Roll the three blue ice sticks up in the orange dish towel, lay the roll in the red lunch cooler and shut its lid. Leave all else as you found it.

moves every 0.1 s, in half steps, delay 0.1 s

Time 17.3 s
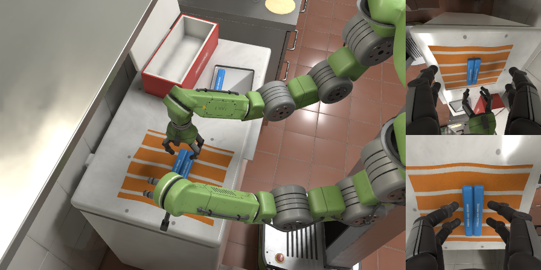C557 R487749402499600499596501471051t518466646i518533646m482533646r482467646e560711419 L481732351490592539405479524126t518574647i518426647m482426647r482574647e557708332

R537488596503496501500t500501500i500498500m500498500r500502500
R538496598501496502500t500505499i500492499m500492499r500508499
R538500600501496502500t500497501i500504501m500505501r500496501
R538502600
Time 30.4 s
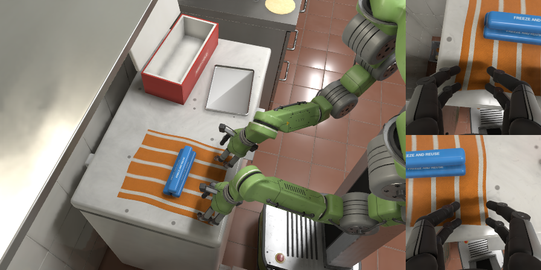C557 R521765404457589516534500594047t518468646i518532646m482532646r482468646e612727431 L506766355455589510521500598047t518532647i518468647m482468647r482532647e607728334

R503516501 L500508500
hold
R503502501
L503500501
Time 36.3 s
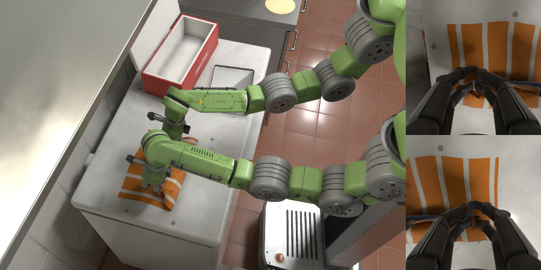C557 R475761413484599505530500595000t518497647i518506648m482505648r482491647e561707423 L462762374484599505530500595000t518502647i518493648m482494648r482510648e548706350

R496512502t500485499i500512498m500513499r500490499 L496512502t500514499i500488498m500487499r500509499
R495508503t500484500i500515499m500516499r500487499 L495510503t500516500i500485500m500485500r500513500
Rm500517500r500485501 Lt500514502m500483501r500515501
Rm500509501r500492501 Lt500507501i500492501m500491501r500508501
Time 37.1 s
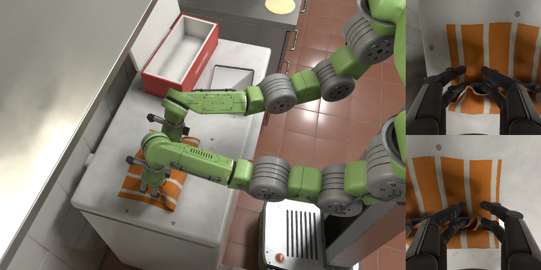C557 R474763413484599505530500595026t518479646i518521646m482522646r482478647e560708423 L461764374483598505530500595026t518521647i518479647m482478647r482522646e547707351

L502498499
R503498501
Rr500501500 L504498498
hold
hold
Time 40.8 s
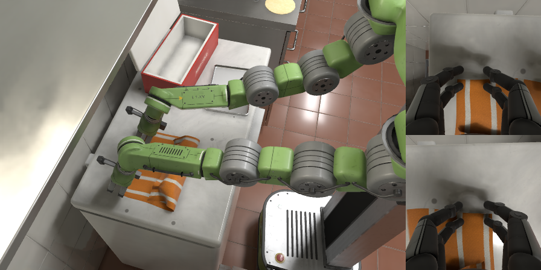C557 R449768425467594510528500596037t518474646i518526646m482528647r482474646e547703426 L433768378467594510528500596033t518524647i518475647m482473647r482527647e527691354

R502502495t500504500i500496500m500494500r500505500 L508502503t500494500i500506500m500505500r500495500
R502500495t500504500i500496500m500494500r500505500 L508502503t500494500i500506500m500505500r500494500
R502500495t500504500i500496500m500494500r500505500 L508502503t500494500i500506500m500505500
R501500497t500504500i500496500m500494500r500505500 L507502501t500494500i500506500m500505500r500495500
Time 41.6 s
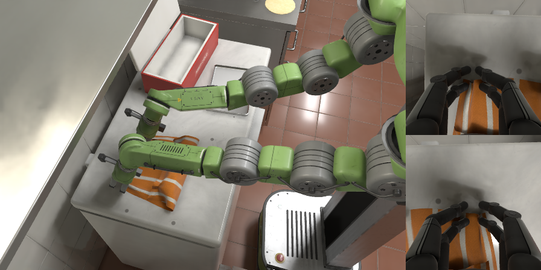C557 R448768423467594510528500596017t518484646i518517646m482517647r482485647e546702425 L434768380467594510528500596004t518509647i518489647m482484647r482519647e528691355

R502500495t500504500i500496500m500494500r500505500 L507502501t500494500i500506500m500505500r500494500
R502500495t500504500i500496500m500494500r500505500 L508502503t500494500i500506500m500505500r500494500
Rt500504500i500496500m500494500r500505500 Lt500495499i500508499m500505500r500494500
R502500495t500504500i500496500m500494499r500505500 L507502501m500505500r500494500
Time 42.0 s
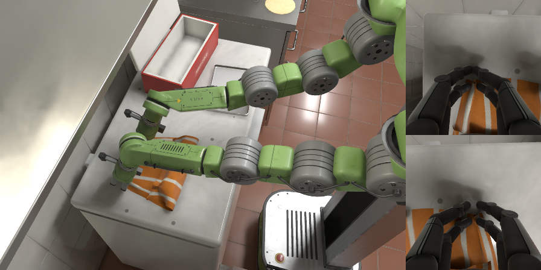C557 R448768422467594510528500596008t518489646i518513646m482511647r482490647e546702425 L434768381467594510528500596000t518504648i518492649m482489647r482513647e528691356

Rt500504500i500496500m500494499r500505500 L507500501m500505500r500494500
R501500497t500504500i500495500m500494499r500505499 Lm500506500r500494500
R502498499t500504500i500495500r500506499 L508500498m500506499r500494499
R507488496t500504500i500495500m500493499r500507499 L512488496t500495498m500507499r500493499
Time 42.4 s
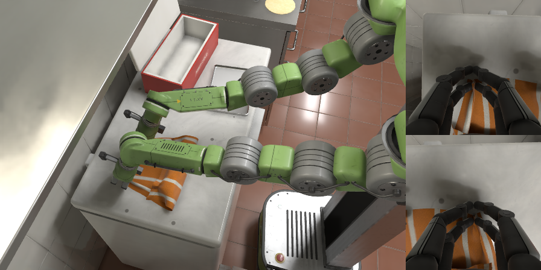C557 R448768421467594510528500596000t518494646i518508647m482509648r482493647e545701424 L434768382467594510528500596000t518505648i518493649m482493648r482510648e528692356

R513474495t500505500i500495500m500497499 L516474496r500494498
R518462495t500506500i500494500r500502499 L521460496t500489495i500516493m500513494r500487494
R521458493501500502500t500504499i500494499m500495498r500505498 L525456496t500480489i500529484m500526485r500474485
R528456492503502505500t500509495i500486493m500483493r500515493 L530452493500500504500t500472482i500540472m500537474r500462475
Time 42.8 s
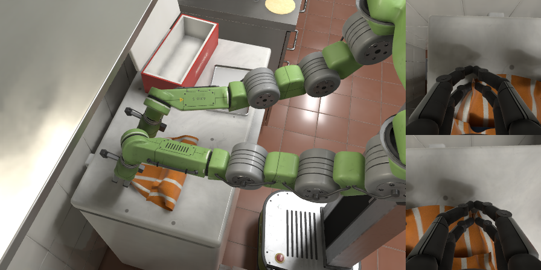C557 R450763420467594510528500596000t518495648i518508649m482510648r482494648e548703424 L437763381467594510528500596000t518504648i518493649m482494648r482510648e532697355

R532452492502504508500t500518490i500473484m500470485r500528485 L534450491502502508500t500470480i500542469m500539471r500459472
R530458493502502508500t500526483i500462473m500459474r500539473 L536454490502504508500i500542469r500460472
R523466492503502505500t500528482i500460471m500457470r500542470 L527462491502504508500
R513482495502502504500 L515480494
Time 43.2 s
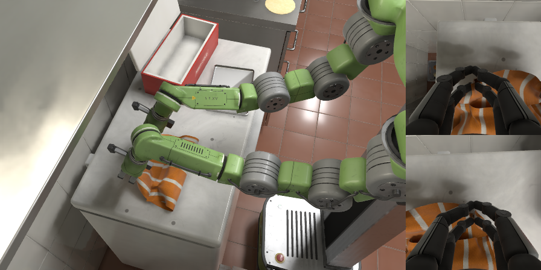C557 R456753418461592512529500596000t518497647i518506648m482509648r482494648e555707423 L443753380462592511529500596000t518503647i518494649m482494648r482509648e541704353

hold
R501500502
hold
hold
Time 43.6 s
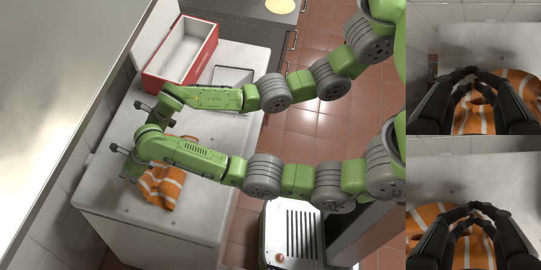C557 R457752418461591512530500595000t518497647i518506648m482509648r482494648e557707423 L444751379461591512530500595000t518503647i518494649m482494648r482509648e543706352

L504496500
L504494500
R504498500
hold
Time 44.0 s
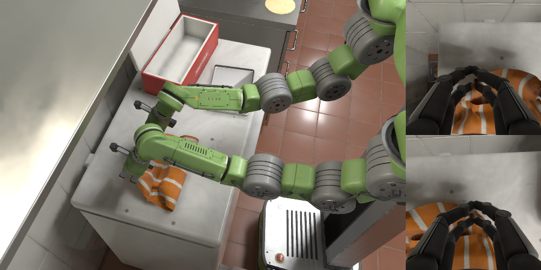C557 R457752418461591512530500595000t518497647i518506648m482509648r482494648e557707423 L444751379461591512530500595000t518503647i518494649m482494648r482509648e543706352

R503498501 L501498502
hold
hold
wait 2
R523486492502500504500 L523486492502500504500
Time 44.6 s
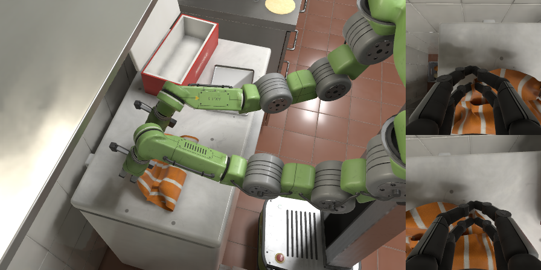C557 R457752418461591512530500595000t518497647i518506648m482509648r482494648e557708423 L444751379461591512530500595000t518503647i518494649m482494648r482509648e543705352

R544474486502500508500 L547472487504500507500
R563468478504500512500 L567466481504500512500
R573466475505500513500 L577468478505500513500
R579478474506500515500 L584480474506500515500
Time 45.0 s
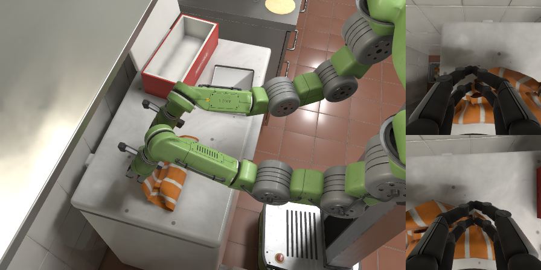C557 R464748415456589514530500595000t518497647i518506648m482509648r482494648e566712422 L452746377456589514530500595000t518503647i518494649m482494648r482509648e552712349

R580494476507500517500 L584494474505500518500
R577516478507500519500 L580514476505500518500
R572530478506500520500 L576528476505500518500
R567536481504500516500 L569538480506498515500
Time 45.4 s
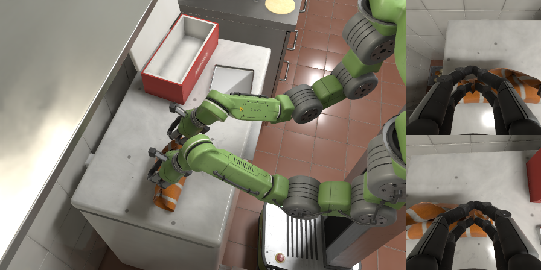C557 R481746410445581517530500595000t518497647i518506648m482509648r482494648e584721422 L469745372445582517530500595000t518503647i518494649m482494648r482509648e573723343

R559536483504500512500 L559540483505500513500
R544536486504500507500 L544542488502500508500
R531538491503500505500 L529542491501500506500
R516538496 L516542496
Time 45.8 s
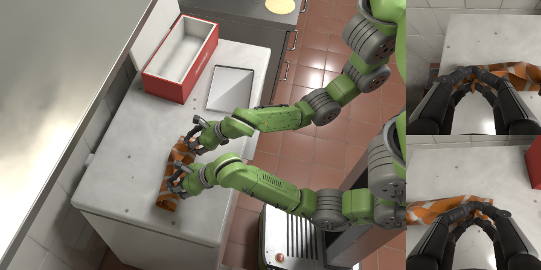C557 R493753406437575520530500596000t518497647i518506648m482509648r482494648e599729425 L481753368437575520530500596000t518503647i518494649m482494648r482509648e591731338

R506534499t500526483i500461472m500458471 L506536499t500472482m500538472r500461473
R504522500t500517489i500472482m500469481r500530481 L504524500t500482488i500530479m500528481r500471481
R506512499t500498497i500495494m500492493r500506494 L508516498t500502496i500506493m500504494r500493494
R508508498t500484500i500513499m500510498r500487498 L508512498t500514499i500488498m500487499r500510499
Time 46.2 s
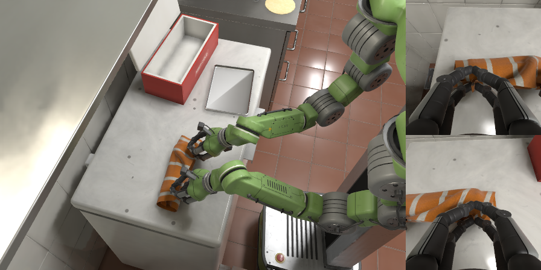C557 R495760406436574520530500595000t518497647i518506648m482509648r482494648e602731426 L483760367436574520530500595000t518503647i518494649m482494648r482509648e596734337

R508506498t500484501i500515500m500513499r500484499 L508510498t500517500i500485499m500484500r500513500
Rt500487501m500515500r500483500 Lm500483501r500515501
Rm500508501r500492501 Li500492501m500491501r500508501
Rm500502500 Lm500498500r500502500
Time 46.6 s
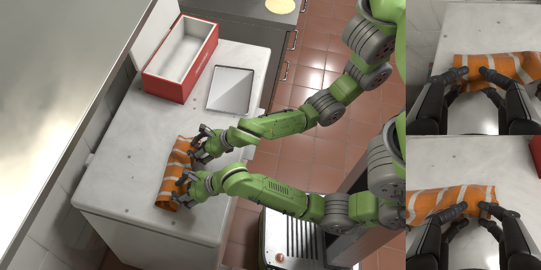C557 R496762406436574520530500595021t518481647i518518647m482519646r482481646e603731427 L484762367436574520530500595021t518519646i518482646m482481647r482519646e597734337

Rr500501500 Lr500499500
Rr500501500
Lm500501500
R500500500 L500500500
hold
L500500500
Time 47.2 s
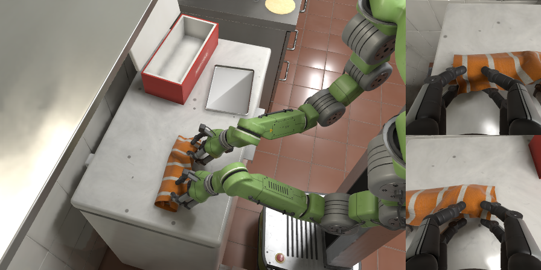C557 R496762405436574520530500595026t518479646i518521647m482522647r482479647e603731427 L484762367436574520530500595026t518521646i518479647m482479647r482521647e597734337

hold
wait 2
R514484497t500494500i500506500m500505500r500494500 L506494499t500506500i500494500m500494500r500505500
R526470493499502498500t500488500i500512500m500511500r500489500 L511488499t500511500i500488500m500489500r500511500
R526466493498508496500t500484500i500516500m500516500r500484500 L514484497t500516500i500483500m500484500r500516500
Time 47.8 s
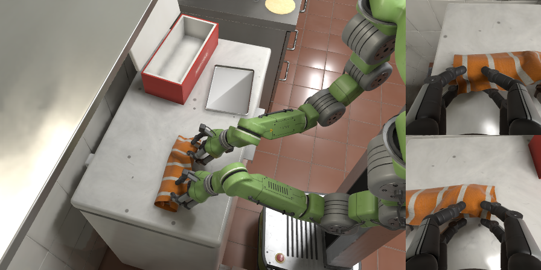C557 R497761405436574520530500595028t518478646i518522647m482522647r482478647e604731427 L484762367436574520530500595028t518522647i518479647m482478647r482522647e597734337

R517470498495514491500t500482500i500518500m500518500r500482500 L516484496t500517500i500482500m500483500r500518500
R507474501493522486500t500482500i500519500m500519500r500481500 L515484494
R499478503492528484500t500482500i500519500m500519500r500481500 L511484494t500506500
R497482504491530482500t500485500i500517500m500517500r500483500 L505484493500500496500
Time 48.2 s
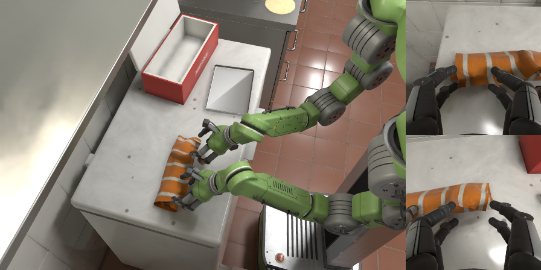C557 R501754405443579523539501592068t518457647i518541647m482541647r482459647e601728425 L487758366436574520530500595065t518541647i518460647m482460647r482540647e599733336

R497482504491532482500i500511499 L502480490498500492500r500501500
R496482505491532482500 L494480489497500490500m500499500
R495482503490530485500 L487482489496500488500
R493486499487530489500 L484480486495500487500
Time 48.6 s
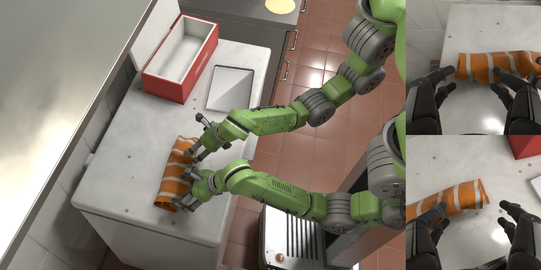C557 R500751406460587529560501580099t518443647i518557647m482557647r482442647e590722420 L487755364439577519530500595069t518543647i518457647m482458647r482543647e596732337

R490488498487532493500 L481478485495500487500
R487490498487534496500 L481480485495500487500
R488492495486532498500 L483482484495500487500
R487492493486532498500 L483482484495500487500
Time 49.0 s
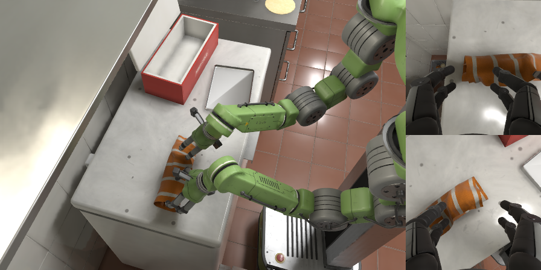C557 R498749405473592528577503563100t518442647i518558646m482558647r482442647e582716417 L483751361448583517530500595069t518543647i518457647m482457647r482543647e586728338

R486494494486532498500 L484484482495500487500
R486494494486532498500 L482484478496500488500
R485496492486534498500 L482484473497500490500
R485496492486534498500 L482484469496500493500
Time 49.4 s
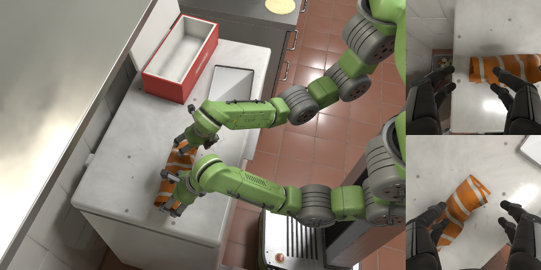C557 R495748403480595524590508542100t518442647i518558646m482558647r482442647e575713416 L479748356456589514530500595069t518543647i518457647m482457647r482543647e577723339

R486494494484532499500 L482486466496500493500
R487494493484532499500 L482488466498500492500
R487494493486532498500 L483488468498500492500
R486496494486532498500 L484490470497498495500
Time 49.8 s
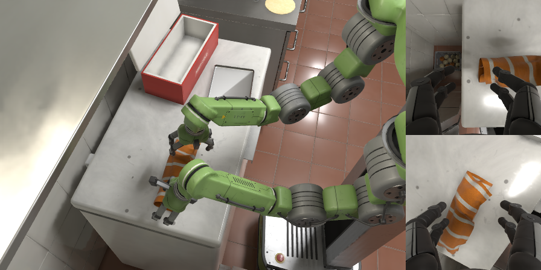C557 R491747401487598517598510517100t518442647i518558646m482558647r482442647e568711416 L474745349461591513530499595069t518543647i518457647m482457647r482543647e570719337

R486496494486532498500 L485490472497498495500
R486494494486532498500 L489490474497500495500
R486494494486532498500 L492490480498500496500
R486496494486534498500 L494494485498500496500
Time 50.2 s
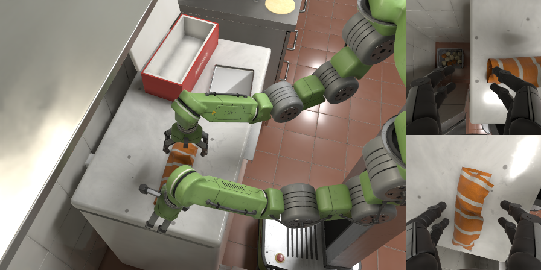C557 R488746399492599510599509492100t518442647i518558646m482558647r482442647e563709416 L471744343466593511530500596069t518543647i518457647m482457647r482543647e564715335

R488496495487530500500 L496494488
R495496498491518500500
hold
hold
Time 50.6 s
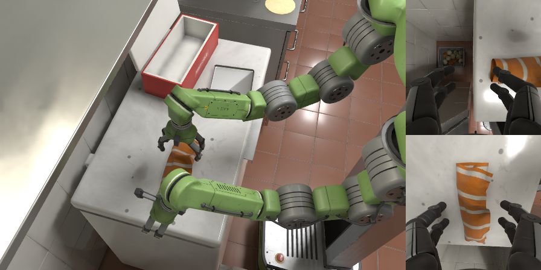C557 R485746398494600502595506471100t518442647i518558646m482558647r482442647e559708417 L469743340467594510530500596069t518543647i518457647m482457647r482543647e562713335

hold
hold
R493518483498498496500t500495500i500505500m500505500r500495500
R486540464496496493500t500494500i500506500m500506500
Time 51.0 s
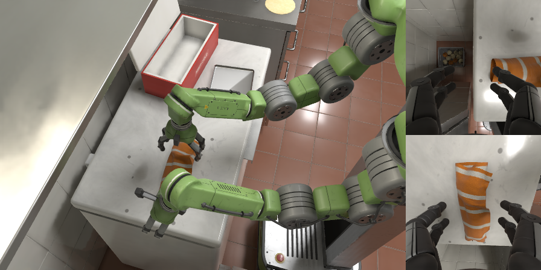C557 R485746398494600502595506471100t518442647i518558646m482558647r482442647e559708417 L470743340467594510530500596069t518543647i518457647m482457647r482543647e562713335

R485552463496496493500i500505500
R488558472497496495500
R494560485
R500558496
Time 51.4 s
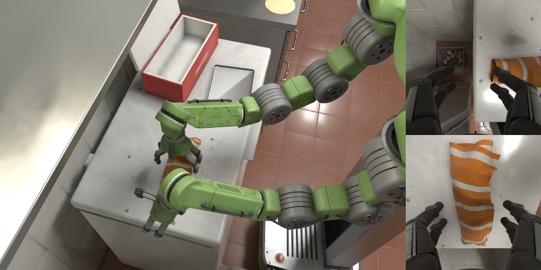C557 R481757391500600500596500473111t518437647i518563646m482563647r482437647e554709414 L469743340467594510530500596069t518543647i518457647m482457647r482543647e562713335

R504552500
R504544503t500505500i500497500m500498500r500502500
R502526504t500510500i500491500m500493500r500507500
R499508503t500513500i500488500m500489500r500511500
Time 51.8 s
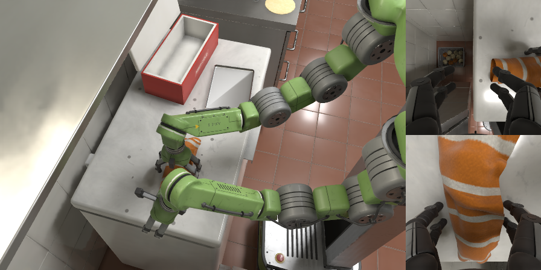C557 R481768390500600500596500474110t518437647i518563646m482563647r482438647e555713413 L470743340467594510530500596069t518543647i518457647m482457647r482543647e562713335

Ri500488500m500489500r500511500
R501498502i500488500m500489500r500511500
R501498502t500503500i500488500m500489500r500511500
R499498503t500504500i500488500m500489500r500511500
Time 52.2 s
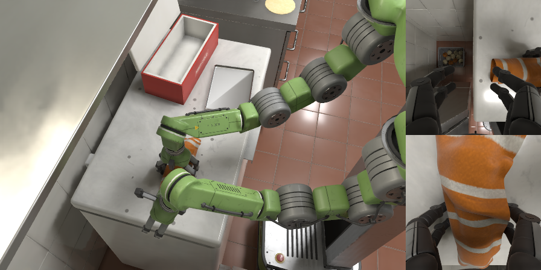C557 R481770390499600500596500474084t518450647i518549646m482551647r482450647e555713414 L470743340467594510530500596069t518543647i518457647m482457647r482543647e562713335

Rt500506500i500488500m500489500r500511500
Rt500508500i500488500m500489500r500511500
R501498502t500508500i500488500m500488500r500512500e497500499 Le500488500
R499498503t500509500i500495500m500488500r500512500
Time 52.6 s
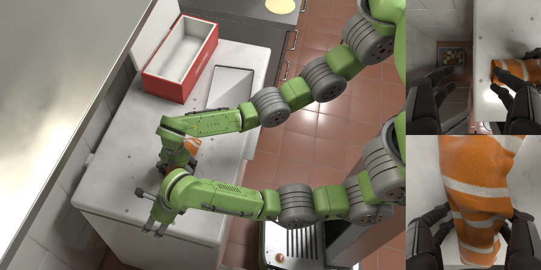C557 R480770390499600500596500473065t518456647i518537647m482539647r482461647e554712414 L470743340467594510530500596069t518543647i518457647m482457647r482543647e562713335

Rt500512500i500499500m500495499r500500499
R499500503t500512500m500499499r500500499
Rt500505499i500491498m500491498r500509498
R502498504t500515496i500473493m500474493r500526494
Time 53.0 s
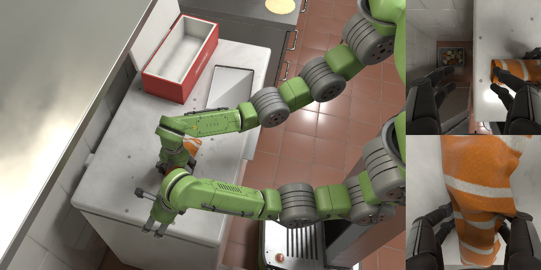C557 R480770390499600500596501474060t518462647i518538647m482538647r482462647e554712414 L470743340467594510530500596069t518543647i518457647m482457647r482543647e563712335

R500498504t500525492i500458485m500459486r500539487
Rt500529491i500455483m500456483r500543484
R499496503m500456484
hold
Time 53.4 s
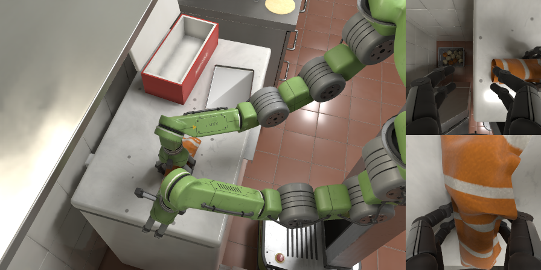C557 R479770391499600500596500474058t519463647i518537646m482538647r482463646e554712414 L470743340467594510530500596069t518543647i518457647m482457647r482543647e563712335

Rr500543485
R500492500
R500474500
R501454502501500502500
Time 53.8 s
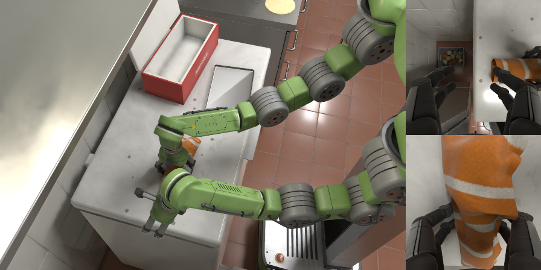C557 R479770391499600500596500474058t519463646i518537646m482538647r482463646e553712414 L470743340467594510530500596069t518543647i518457647m482457647r482543647e563712335

R504440503502500504500
R505432502500500504500
R505436502
R503448501501500502500
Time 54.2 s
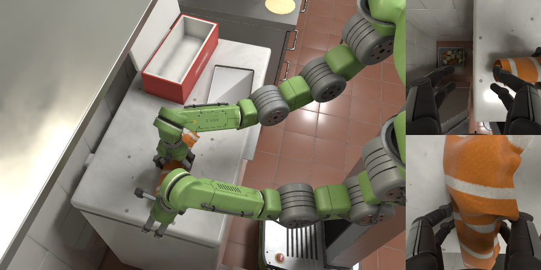C557 R479759391497600500596503474058t519463646i518537646m482538647r482463646e554710413 L470743340467594510530500596069t518543647i518457647m482457647r482543647e563712335

R503472501
R503488501
hold
hold
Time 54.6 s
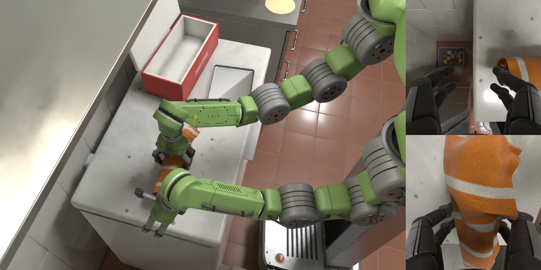C557 R479752391496600501596504474058t519463646i518537646m482538647r482463646e553707413 L470743340467594510530500596069t518543647i518457647m482457647r482543647e563712335

hold
hold
R504498503
R505498504
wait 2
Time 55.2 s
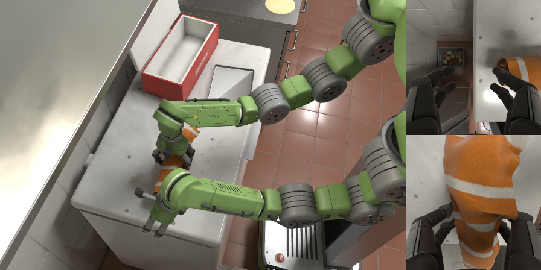C557 R479752391496600501596504474058t519463646i518537646m482538647r482463646e553707413 L470743340467594510530500596069t518543647i518457647m482457647r482543647e563712335

hold
hold
hold
hold
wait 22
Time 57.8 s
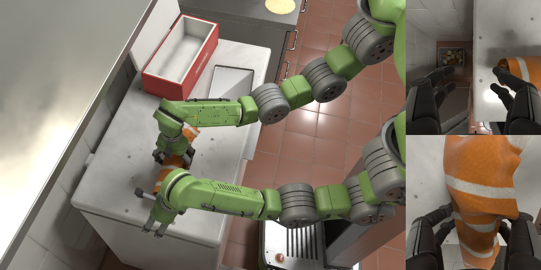C557 R479752391496600501596504474058t519463646i518537646m482538647r482463646e553708413 L470743340467594510530500596069t518543647i518457647m482457647r482543647e563712335

R503472519500500504500
R503448537502500508500
R505428554504500512500
R507420566504498512500
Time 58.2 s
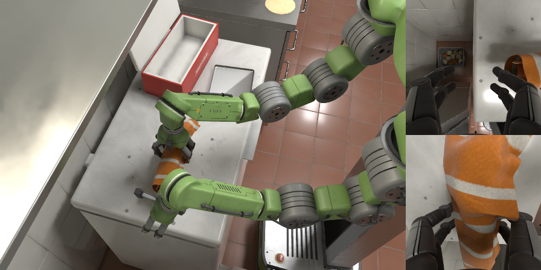C557 R479745396492600502596508474057t519463646i518535646m482538647r482463646e554707415 L469743340467594510530500596069t518543647i518457647m482457647r482543647e563712335

R507422578504498512500
R505434588504500512500
R504454597501504506500
R503472605
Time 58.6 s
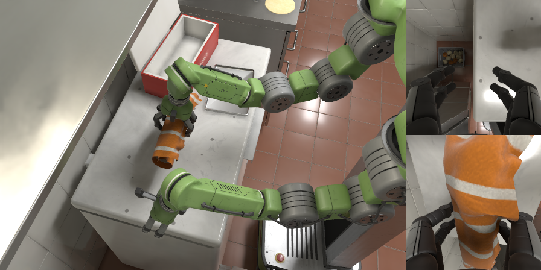C557 R479731413483598504595518474057t519463646i518535646m482538647r482463646e558704421 L470743340467594510530500596069t518543647i518457647m482457647r482543647e563712335

R503486609501504497500
R505496608501506497500
R505498608
R505498608500504500500
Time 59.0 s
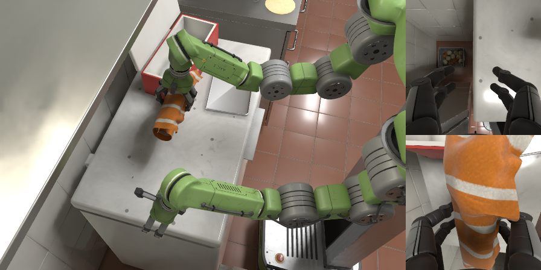C557 R480729437484599504594516471057t519463646i518535646m482538647r482463646e558703432 L469743340467594510530500596069t518543647i518457647m482457647r482543647e563712335

R505498608500506500500
R505498608
R505498608502504499500
R505498608502504499500
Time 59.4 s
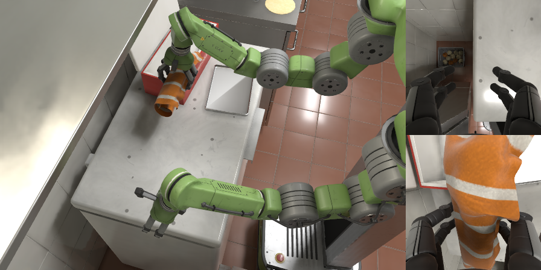C557 R480729460485599505593516468057t519463646i518535646m482538647r482463646e558702443 L470743340467594510530500596069t518543647i518457647m482457647r482543647e563712335

R504498606500506500500
R504498606
R504498606500504500500
R504496606502506499500
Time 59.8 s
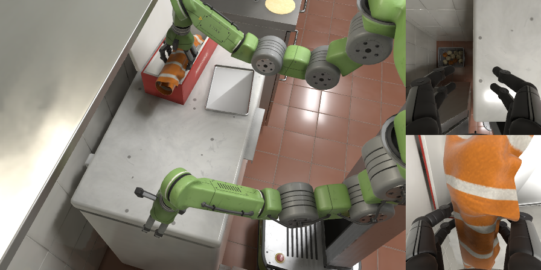C557 R480730484486599505593515465057t519463646i518535646m482538647r482463646e556699454 L470743340467594510530500596069t518543647i518457647m482457647r482543647e563712335

R505496605
R505496601500504500500
R503496584500504500500
R502496560
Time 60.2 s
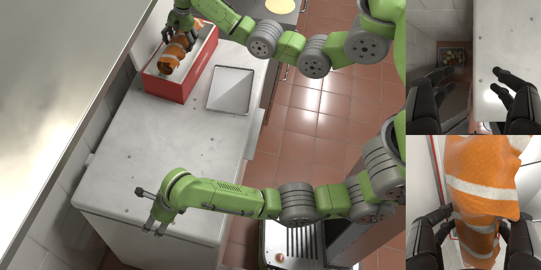C557 R481730507487599505591513462057t519463646i518535646m482538647r482463646e553694467 L470743340467594510530500596069t518543647i518457647m482457647r482543647e563712335

R504496529
hold
hold
R502494495
